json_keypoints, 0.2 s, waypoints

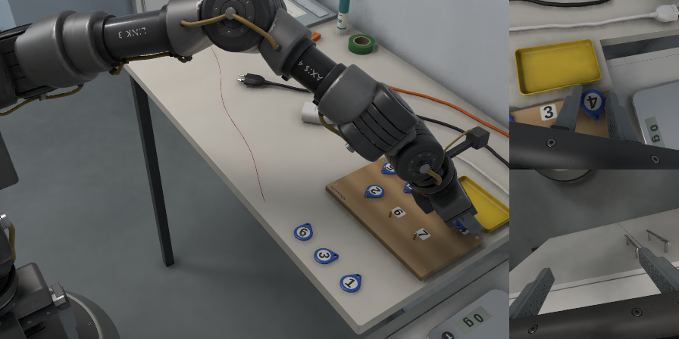R 504 85 118, 0 0 -100, 0 100 0, 110. L 603 762 43, 26 56 -79, 91 -42 0, 31. Camera 954 127 755, -61 39 -69, 54 84 -1
{"right": {"points": [504.3, 85.2, 237.8, 504.3, 20.1, 117.9, 504.3, 150.1, 117.8]}, "left": {"points": [571.9, 695.4, 138.0, 625.8, 751.7, 43.3, 579.6, 772.9, 43.3]}}

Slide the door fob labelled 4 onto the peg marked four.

{"right": {"points": [504.3, 85.1, 237.9, 504.2, 20.0, 117.9, 504.3, 150.0, 117.9]}, "left": {"points": [571.4, 694.8, 135.5, 611.6, 757.5, 40.9, 593.0, 766.1, 40.9]}}
